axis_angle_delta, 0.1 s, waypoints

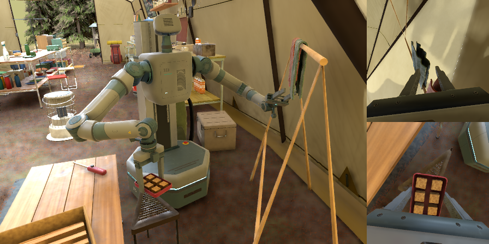R 527 -395 462, 0 0 -100, -23 97 0, 99. L 605 416 750, 76 -36 54, 55 80 -23, 51. Camera 1395 -798 1084, -78 52 -34, 57 82 -4

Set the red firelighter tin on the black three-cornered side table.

right position: 0.0 -0.1 -5.1; rotation: -0.39 0.21 -0.90 0.2; gripper: 9.0
left position: 0.0 0.0 0.0; rotation: 0.86 -0.51 -0.03 0.4
